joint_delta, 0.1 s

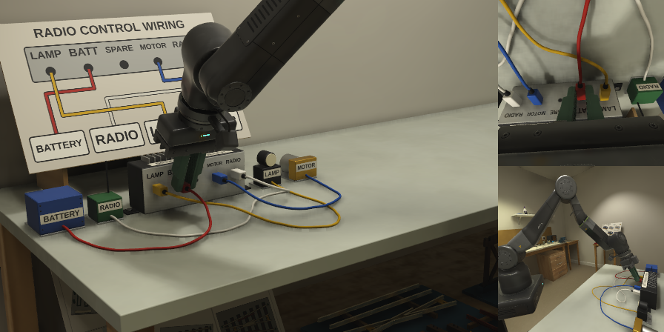R joints 0 55 82 -40 30 77, 697 -126 51, 32 -32 -89, 71 70 0, 13. Torso joints 446. Camera 392 922 355, 18 -95 -25, -98 -18 -2

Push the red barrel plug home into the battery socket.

R506507487500499494487
